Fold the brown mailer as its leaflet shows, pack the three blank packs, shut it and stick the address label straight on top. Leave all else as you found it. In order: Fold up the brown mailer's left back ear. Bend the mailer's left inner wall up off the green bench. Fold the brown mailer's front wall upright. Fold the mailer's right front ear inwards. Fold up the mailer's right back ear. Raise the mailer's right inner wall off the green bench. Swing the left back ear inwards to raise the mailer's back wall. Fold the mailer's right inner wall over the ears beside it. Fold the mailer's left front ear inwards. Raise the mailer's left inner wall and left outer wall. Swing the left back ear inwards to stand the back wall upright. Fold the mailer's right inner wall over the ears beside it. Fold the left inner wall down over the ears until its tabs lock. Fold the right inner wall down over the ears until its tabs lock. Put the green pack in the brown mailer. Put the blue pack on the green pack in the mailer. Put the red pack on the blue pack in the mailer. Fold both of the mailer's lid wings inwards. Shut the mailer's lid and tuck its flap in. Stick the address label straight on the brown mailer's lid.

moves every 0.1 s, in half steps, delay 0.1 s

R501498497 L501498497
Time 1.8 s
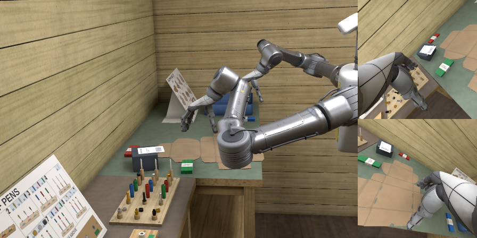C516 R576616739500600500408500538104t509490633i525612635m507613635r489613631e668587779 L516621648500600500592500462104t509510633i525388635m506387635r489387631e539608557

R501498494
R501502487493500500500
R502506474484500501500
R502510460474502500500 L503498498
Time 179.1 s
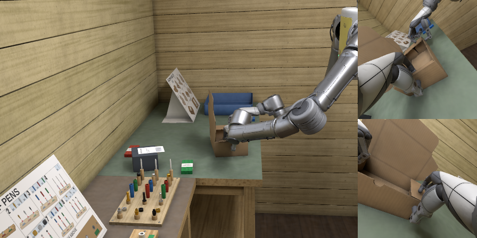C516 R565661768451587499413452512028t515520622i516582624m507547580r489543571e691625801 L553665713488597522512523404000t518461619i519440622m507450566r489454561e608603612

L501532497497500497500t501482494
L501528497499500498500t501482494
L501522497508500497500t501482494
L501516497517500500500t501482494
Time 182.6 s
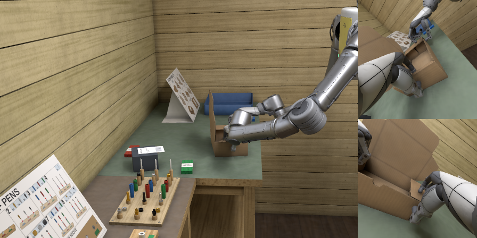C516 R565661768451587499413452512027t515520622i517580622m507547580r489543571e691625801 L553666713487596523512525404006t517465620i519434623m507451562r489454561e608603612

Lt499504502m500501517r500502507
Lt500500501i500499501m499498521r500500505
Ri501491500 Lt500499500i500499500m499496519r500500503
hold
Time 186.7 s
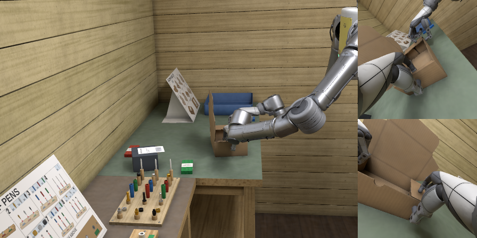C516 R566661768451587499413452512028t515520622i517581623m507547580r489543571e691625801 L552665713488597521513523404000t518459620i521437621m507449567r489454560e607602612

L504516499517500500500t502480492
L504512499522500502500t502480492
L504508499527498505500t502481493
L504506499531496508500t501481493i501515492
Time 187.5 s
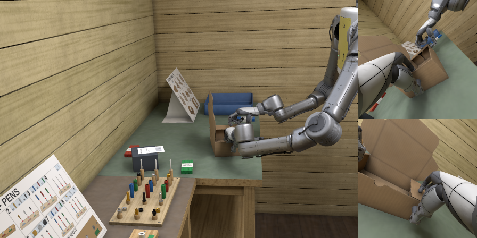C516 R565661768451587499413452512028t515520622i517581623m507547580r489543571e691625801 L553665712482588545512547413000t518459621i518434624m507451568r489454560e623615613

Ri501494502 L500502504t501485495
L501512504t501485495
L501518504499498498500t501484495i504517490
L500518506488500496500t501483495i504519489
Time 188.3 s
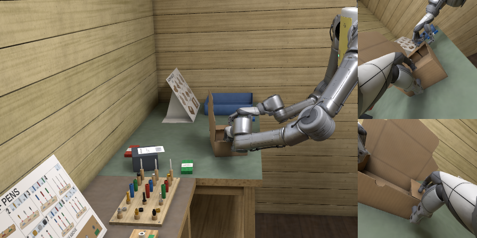C516 R565661767451587500413452512029t515520622i516583624m507547580r489543571e691625801 L553665712485593533512535407000t519457621i522435623m507451565r489454560e614608611

L501530504481502494500t501486494i499514493
Ri501490499 L501534502492500496500t501488495i501512494
L500536500t501488495i502511494
Ri502489499 Lt501488495
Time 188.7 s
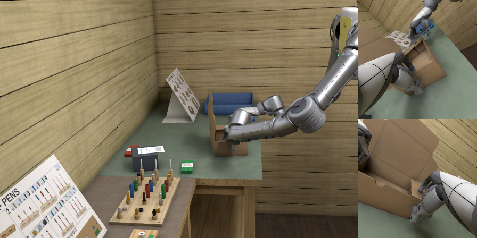C516 R565661768451587500413452512029t515521622i516583624m507547580r489543571e691625800 L553665713487597523513524404000t518457621i520436622m507451564r489454560e607601611

Lt501489496i501511495
Ri502488499 Lt501488495
Lt501487495i502512495
Lt501492497i501507497m500500502
Ri502487498 Lt500499500i500501500m500500501
Lt500501500i500499500
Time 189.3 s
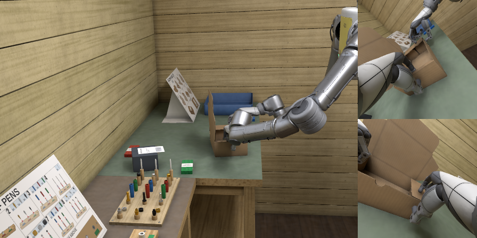C516 R565661768451587500413452512029t515521622i516583624m507547580r489543571e691625801 L553665713487596524513525404000t518458621i519435622m507451564r489454560e607602611

Lm500500501
Ri502487498 Lt500501500i500499500
Ri502486498 Li500498500
Lt499505500i499495500m500501502r500501501
Lt498510500i499494500m500503507r500502505
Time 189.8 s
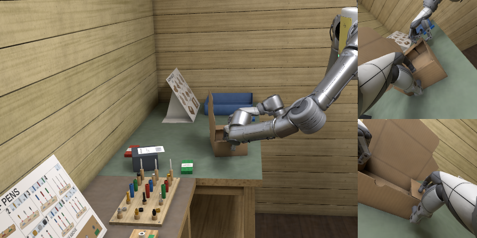C516 R565661768451587499413452512028t515520622i516582623m507547580r489543571e690625801 L552665713487596524512525404002t518460621i519434623m507451563r489454560e607602611

Lt498510501i499496501m499502517r500503507
Lt499505501m499501519r500502507
Ri502485498 Lm499498518r500500506
Lm499497516r500500504
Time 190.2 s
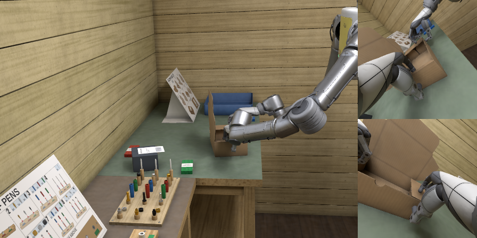C516 R565661768452587500413452512028t515520622i516582623m507547580r489543571e690625801 L553665712487596524513525404012t516470622i518428623m507456569r489457567e607602610

L500536504m499496517
Lm500496517
Ri502484498 Lm500495517
Lm499491520
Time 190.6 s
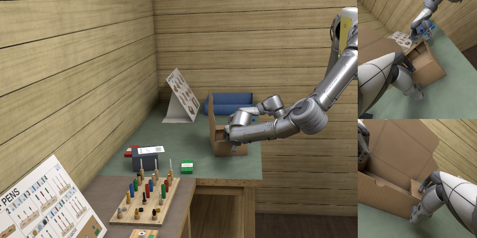C516 R565661767452588500413452512028t515520622i516582624m507547580r489543571e690625801 L553665712487596524513526404012t516470622i518428623m507456573r489457571e608602610

Lm499490520
Li500501500
hold
Ri502485497 L499538513m498491518
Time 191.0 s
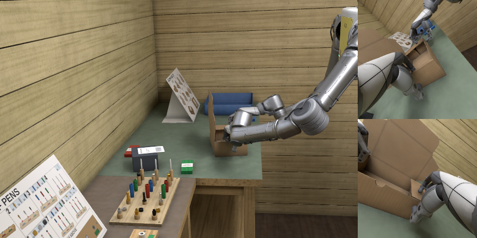C516 R565661767452587500413452512028t515520622i516582624m507547580r489543571e690625801 L553665711486596525513527405013t516470622i518427624m508455578r489457571e609602609

Li500503499m498490518
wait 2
Ri503484496 Lt500497500i500502499m497496507
Lt501494500i500501499m497498503
Lm498499503
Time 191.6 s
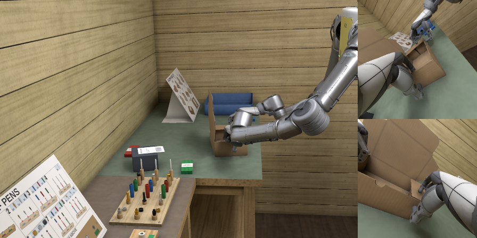C516 R565661767452587500413452512028t515520622i516581624m507547580r489543571e690625801 L553665711486596525513527405013t516469622i517427624m508454578r489457571e609603609

Lt501495500m500500505
Lt501495500m500499508
Lt500498499i500502500
L503536503494502496500t500492497i501509497m500499507r500500498
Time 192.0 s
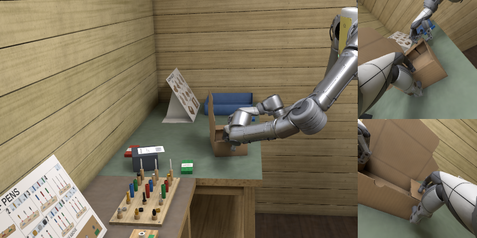C516 R565661768452587500413452512027t515520622i517580623m507547580r489543571e690625801 L552665713487596524513526404005t517462622i518428623m507454571r489457571e608602611

Ri502486498 Lt501485494i503516494m500499504r500500497
Lt502479491i504520490m500499502r500500497
Ri501486498 Lt501482492i503517492m500499501r500500497
Lt502481492i503517492m500499500r500500497
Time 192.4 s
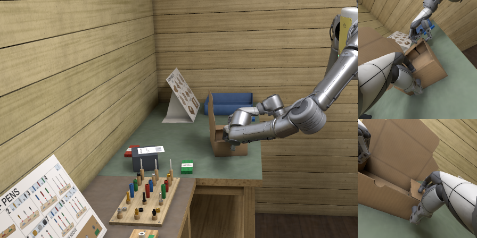C516 R565661768452588499413452512027t515520622i517580623m507547580r489543571e690625801 L552665713487596524513525404000t518458620i519435621m507452569r489457568e607602611

Ri501488499 L504532499t502481492r500500497
Lt502480493m500501500r500499497
Ri501490500 L504530500t501481492r500499497
Ri501491500 Lt502481492r500499497
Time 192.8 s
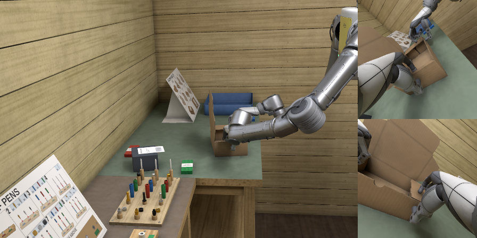C516 R565661768452587499413452512027t515520622i517578622m507547580r489543571e691625801 L552665713487597523512524404000t518458620i521436622m507450568r489456564e607601611

Ri501491501 Lt502481493r500499498
Rt500501500i500492501 Lt502481493r500499498
Ri500493501 Lt502481493r500498499
Ri500493501 Lt502481493
Ri500494501 Lt502482493
Ri500494502 Lt502482493
Ri500495502 Lt501482493i500515492
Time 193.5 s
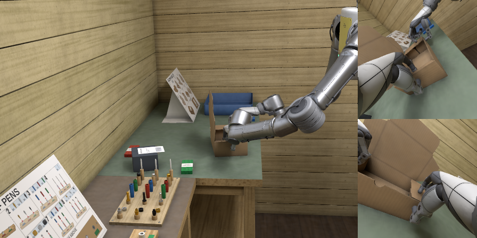C516 R565660768451587499413452512026t515521622i517578622m507547580r489543571e691625801 L552665713488597522512524404000t518458620i522436622m507450568r489453561e606601611

L504530499497500497500t501482493
Ri500496502 L504528499499500496500t502482493
L504522499506500498500t502481493i503516492
Ri500496502 L504520499508500499500t502481493m500501500
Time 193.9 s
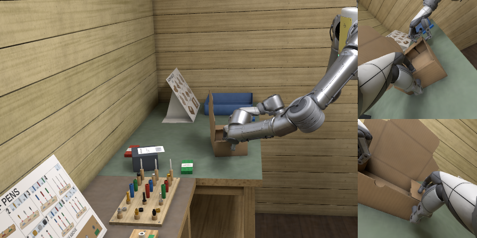C516 R565660767451587499413452512026t515521622i517579623m507547580r489543571e691625801 L552665713488597522512524404000t518458620i519436621m507450568r489453561e606601611

Ri500496502 Lt501481493
Ri500497502 Lt501482493
R498502501500500500500 L498502501500500500500t501482493i503515492
Lt502482493
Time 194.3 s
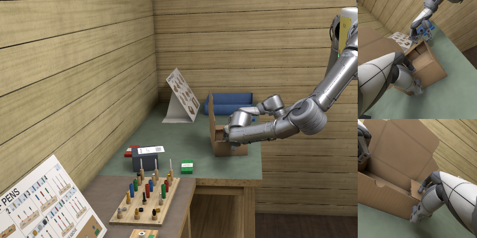C516 R565660767451587500413452512026t515521622i517579624m507547580r489543571e691625801 L552665713488596525512526404000t518458620i519436622m507450568r489453561e608603611

Ri500498500 L498502501t502482493
Lt502482493
Ri500501500 Lt501482493
Lt501483493
R501512502499500496500i500501500 L504508500504498499500t502484493i503514493
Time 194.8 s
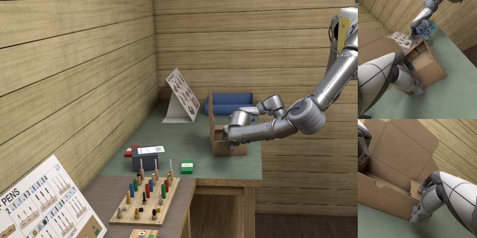C516 R565660768451587500414451512026t515521622i517578624m507547580r489543571e692625800 L552665713488596525512526404000t518458621i519436622m507451568r489453561e608602610

R501522502499500492500 L506514500508498497500t501484493
R503526501499500492500i500501501 L508514499513498500500t501485494i502513493
L508510499520498503500t501485494
L508508499528498507500t501485494
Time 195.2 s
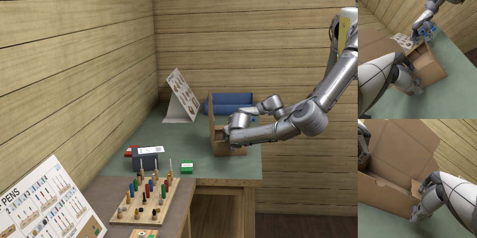C516 R565661767452588499413453512028t515521622i517582622m507547580r489543571e691625801 L552665713488595529513531406000t518458621i520435622m507450568r489453561e611605611

R499522503500500494500i500497503 L506504500531496508500t501485494
L504502500521496505500t501485494i503515492
Ri500496503 L501498502510496503500t501485494i503516491
L500498504504498500500t501485494i503517490
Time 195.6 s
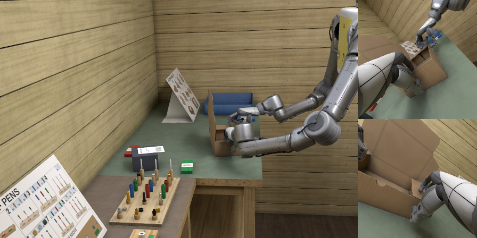C516 R565661767452588499413453512028t515521622i516583622m507547580r489543571e691625801 L553665713483588545512547413000t518458620i518433624m507451568r489453561e623615613

Ri500495503 Lt501485494
L501504502t501485494
Ri500495503 L501512502t501484494i504518490
Ri500494503 L500516504495500498500t501484494i504519489
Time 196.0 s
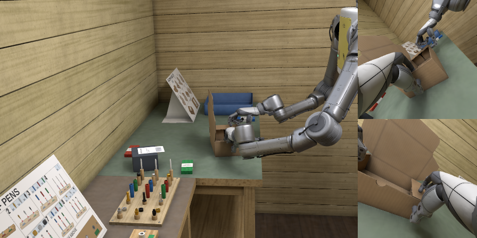C516 R565661767452588499413453512028t515521622i516583623m507547580r489543571e691625801 L553665713483587546513548413000t518458620i518433624m507451568r489453561e623615613

Ri500494503 L500518506483502495500t501483494
L500518506474502493500t501483494i503520488
Ri501491501 L500520504471502490500t501483493i503518490
Ri501490501 L500524504473502491500t501484493
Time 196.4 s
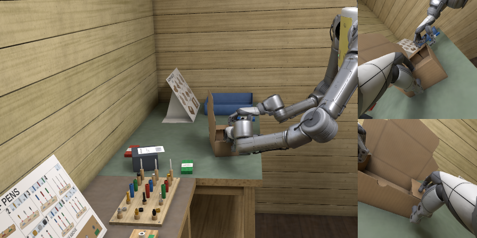C516 R566661767452588499413452512029t515521622i516585625m507547580r489543571e691625801 L553665713485592537512539409000t519457621i519434623m507451565r489453561e616610612

L500528504476502494500t501485493i503516491
Ri501489500 L501532502t501486494i503515493
Ri501488499 L500534500t501487494i503513493
Ri502487499 L500536500497500497500t501488494i503512494
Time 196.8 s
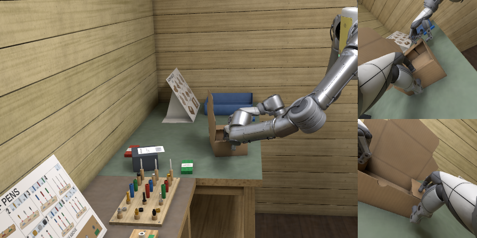C516 R566661767452588499413452512029t515521622i516585625m507547580r489543571e691625801 L553665713488596524513525404000t519457621i519435622m508451564r489453561e607601611

Ri502486499 Lt501488495i502512494
Lt501489495
Ri502485498 Lt501489495
Lt501489495i502511495m500500502
Ri502484498 Lt500495498i501505498
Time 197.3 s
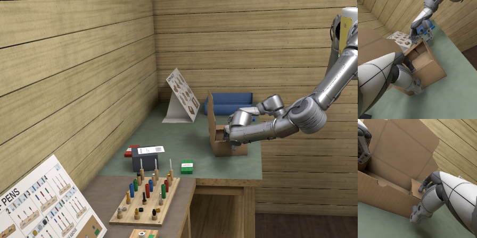C516 R565661767452588499413452512029t515521622i516584624m507547580r489543571e690625801 L553665713487596525513526404000t519457621i519434622m508451564r489453561e607602611

Ri502484497 Lt500499500i500500501m500500501
Lt500501500i500499500m500500501
Ri502483497
Lt500501500i500499499
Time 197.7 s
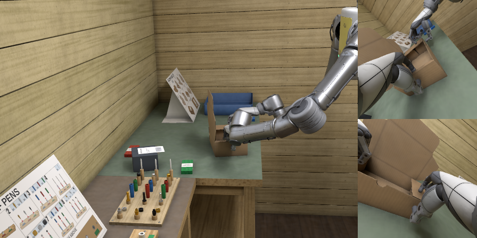C516 R565661767452588499413452512028t515521622i516583624m507547580r489543571e690625801 L553665713487596524513526404000t518458621i519434623m508451563r489453561e607602611

Ri502483497 Lt500502500i500498500m500501502r500501501
Lt499507500i499494500m500502503r500501502
Ri503482497 Lt498512501i499494501m499502509r500502505
Lt499509501i499497501m499501517r500501506
Ri503482497 Lm499500518r500501506
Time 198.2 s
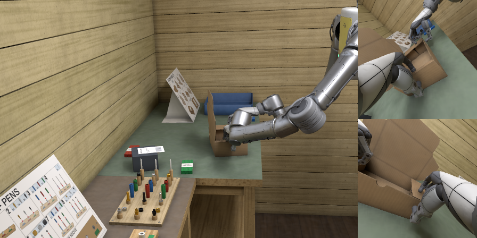C516 R565661767452588499413453512028t515521622i516583624m507547580r489543571e690625801 L553665713487596524513526404009t517466621i518428623m508453563r489455563e607601611

Ri503481496 Li500501500m499498517r500501505
L500536504i500501500m499497516
Ri503480496 Lm499497516
Lm499493518r500500501
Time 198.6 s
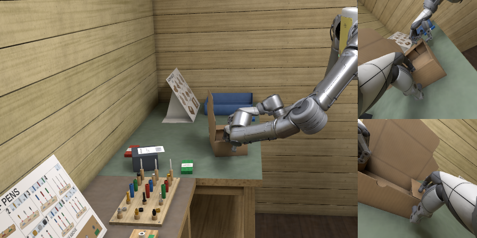C516 R565661767452588499413453512028t515521622i516583624m507547580r489543571e690625801 L553665712487596525513527405012t516470622i518428623m507455572r489456570e607602610

L500536506m499492519
Ri503481496 Lm500492519
Lm500492519
Ri503480496 Li500502500m500493518
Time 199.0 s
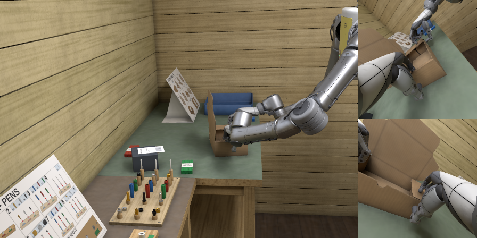C516 R565661767452588499413453512028t515521622i516582623m507547580r489543571e690625801 L553665711487596526513527405013t516470622i518427624m506455576r489456571e608602610

Lm498492517
Li500503499m498491517
Li500504499m498490517
hold
Li501504498
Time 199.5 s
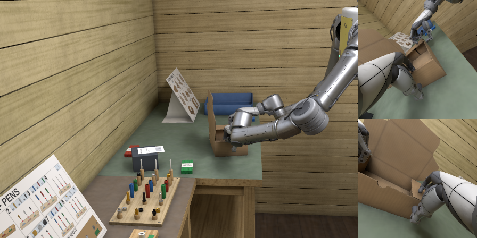C516 R565661767452588499413453512027t515521622i517580623m507547580r489543571e690625801 L553665711486596526513528405013t516470622i517426625m506455579r489456571e608602609

Ri502483497 Li501505498
Li500504498m500492513
Ri502484497 Lt501496500i500502499m501497505
Ri502484498 Lt501493500m500498503
Lt501490500m500499503
Ri502485498 Lt500497499i501506499
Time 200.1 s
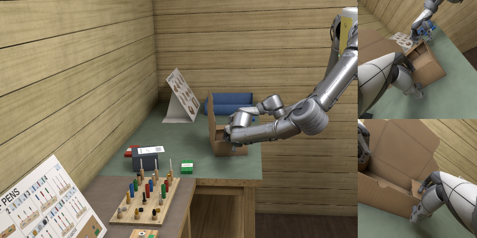C516 R565660767452588499413453511026t515521622i517579623m507547580r489543571e690625801 L553665712487596526513528405010t517467622i518428624m507454575r489456571e608602610

Lt500491496i502514495m500499504r500500497
Ri502486498 Lt501484493i504521491m500499502
Lt501481492i504521489m500499500r500500497
Ri502487499 Lt501484494i504520490m500499500r500500497
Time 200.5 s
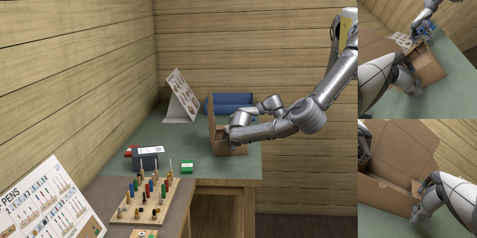C516 R565660767452588499413453511026t515521622i517579623m507547580r489543571e690625801 L552665713487596525513527404000t519457619i519435622m507453570r489456569e607602611

Ri501488499 Lt501484494r500500497
Ri501489500 Lt501484494m499500500r500500497
Lt501484494r500499497
Ri501490501 L504532499t501484494m500501500r500499497
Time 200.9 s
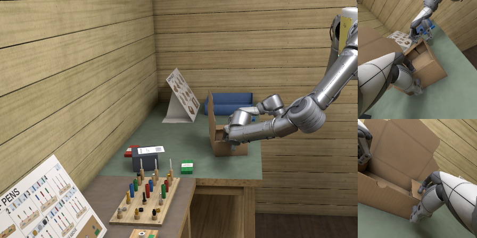C516 R565660767452588499413453511026t515521622i517578622m507547580r489543571e690625801 L552665713488596524513525404000t519458619i519436622m507451568r489456565e606601611

Ri501491501 L504530499t501484494r500499497
Ri500492501 Lt501484494r500499498
Ri500492501 Lt501483494r500499498
Ri500493501 Lt501483494r500498499
Ri500493502 Lt501483494
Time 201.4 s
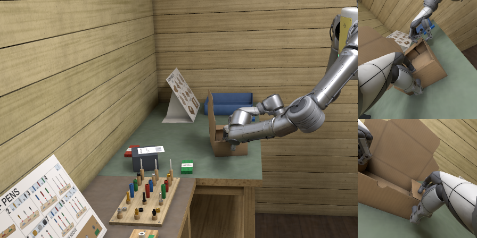C516 R565660767452588499413453511026t515521622i517578622m507547580r489543571e690625801 L552665713488597523513525404000t519458619i519436622m507450567r489454560e606601611

Ri500494502 Lt501483494
Lt501483494
Ri500495502 Lt501484494
Lt501484494
R500520504t500499500i500497502 L503524497t501483494
R500512504 L503518497t501483494
R503506509499500498500i500498502 L503516497t501484494m500501500
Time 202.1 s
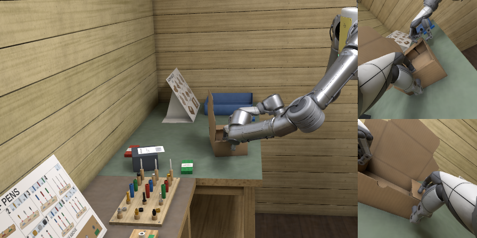C516 R566660767453588499412453511027t515521622i517579623m507547580r489543571e690625801 L552665713488597523513524404000t519458619i519436622m507450567r489453560e606601611

R510500516499500503500t500499500i499499502 Lt501483494
R517494524500500500500i499500501 L503516497t501483494
R519488529499500492500i499500500 Lt501483494
R514482533500500483500e480462567 Lt501483494
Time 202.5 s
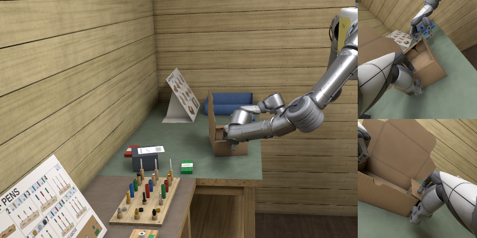C516 R568659771452588498413453511028t515520622i516579626m507547580r489543571e693624803 L552665713489597523513524404000t519458619i519436622m507451567r489453560e606600610

R505480537501500474500i500500499 Lt501483494
R501484542502500470500i500500498 Lt501483494
R498488548502500470500i499501498 Lt501483494
R491486550502500476500 Lt501483494
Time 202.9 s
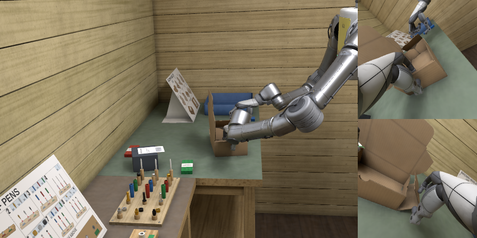C516 R570656779469595499405470511028t515519622i517580624m507547580r489543572e687615818 L552665713489597523513524404000t519458619i519436622m507451567r489453560e606600610

R481480547500500483500i500502500 Lt501483494
R479484535501490491500 Lt501483494
R480492520501476497500 Lt501483494
R483498511500470500500 Lt501483494
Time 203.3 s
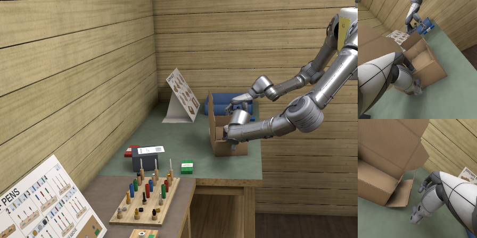C516 R566653788480598498402480506029t515519622i517582624m507547580r489543572e680605828 L552665713489597523513524404000t519458619i519436622m507451567r489453560e606600610

R482500509499468503500 Lt501483494
R482500509498468505500 Lt501483494
R482500509497468503500 Lt501483494
R482500509499468503500 Lt501483494
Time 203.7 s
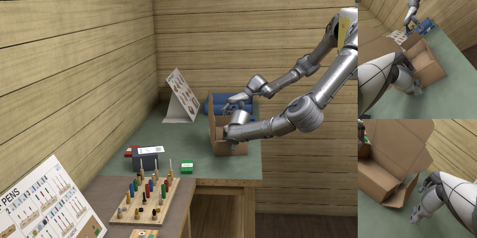C516 R562653790479597493404478483029t515519622i517582624m507547580r489543572e676595836 L552665713489597523513524404000t519458619i519436622m507451567r489453560e606600610

R482500509499466503500 Lt501483494
R484500508499466503500 Lt501483494
R482500509499468503500 Lt501483494
R481500507499468503500 Lt501483494
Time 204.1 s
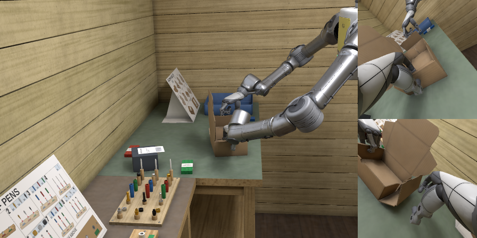C516 R559653792479597488412476460029t515519622i517582624m507547580r489543572e667582842 L552665713489597523513524404000t519458619i519436622m507451567r489453560e606600610

R481500507499468503500 Lt501483494
R486498509499478503500 Lt501483494
R496496506498490501500 Lt501483494
R501498497 Lt501483494
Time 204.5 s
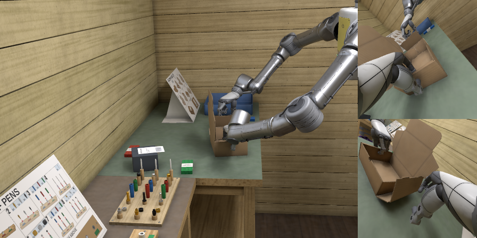C516 R555653794480597483421474445029t515519622i517582624m507547580r489543572e654566844 L552665713489597523513524404000t519458619i519436622m507451567r489453560e606600610

Lt501483494
Lt501483494
Lt501483494
R501502497 Lt501483494
R501502497 Lt501483494
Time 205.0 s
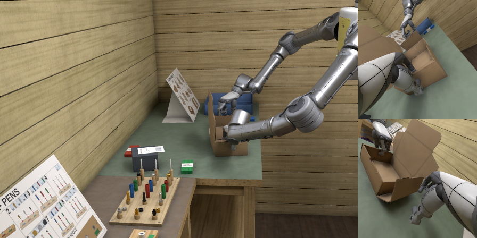C516 R555653794480596482421474444029t515519622i517582624m507547580r489543572e652564844 L552665713489597523513524404000t519458619i519436622m507451567r489453560e606600610

Lt501483494
Lt501483494
Lt501483494
Lt501483494
R500502489500498500500 Lt501483494
R500508466496492501500 Lt501483494
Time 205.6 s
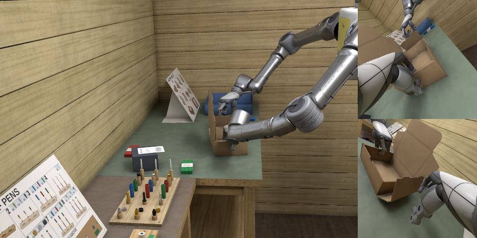C516 R555654794480596482421474444029t515519622i517582624m507547580r489543572e652564844 L552665713489597523513524404000t519458619i519436622m507451567r489453560e606600610

R501512451492484503500 Lt501483494
R497508458491478505500 Lt501483494
R496504472490474508500 Lt501483494
R495504481490474508500 Lt501483494
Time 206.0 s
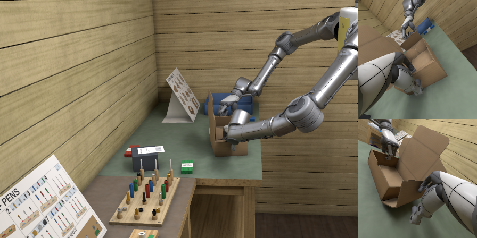C516 R555656786480595476428469437029t515519622i517582624m507547580r489543572e646563842 L552665713489597523513524404000t519458619i519436622m507451567r489453560e606600610

R496506482489474506500 Lt501483494
R496508482490472508500 Lt501483494
R494508483488472509500 Lt501483494
R494510485488474509500 Lt501483494
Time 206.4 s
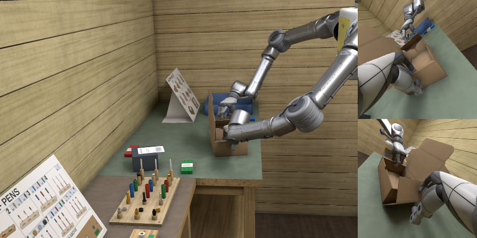C516 R554657782480591465444460427029t515519622i516582623m507547580r489543572e635560836 L552665713489597523513524404000t519458619i519436622m507451567r489453560e606600610

R494514485489476510500 Lt501483494
R494516485490476512500 Lt501483494
R495516487490476512500 Lt501483494
R493516488490476512500 Lt501483494
